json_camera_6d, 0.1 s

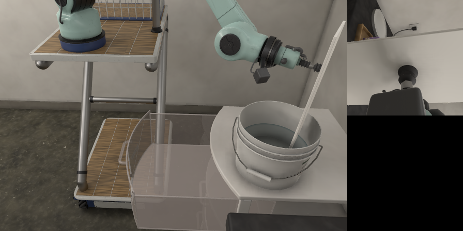R 315 -98 587, 87 39 -31, 15 -80 -58, 0. Camera 769, 0 -81 -59
{"arm": {"position": [0.315, -0.098, 0.587], "rotation": [0.474, -0.460, 0.751, 0.147, -0.799, -0.583], "gripper": 0.000}}

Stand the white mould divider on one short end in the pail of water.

{"arm": {"position": [0.319, -0.061, 0.612], "rotation": [0.473, -0.460, 0.751, 0.148, -0.799, -0.583], "gripper": 0.000}}
